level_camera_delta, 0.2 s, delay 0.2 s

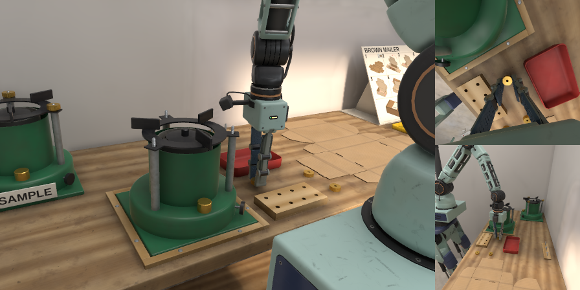R 111 363 708, 1 100 1, -29 -1 96, 24. Base. Camera 398, 2 39 92, 100 -5 0

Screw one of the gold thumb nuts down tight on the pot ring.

R454440523499459500486 B500500500
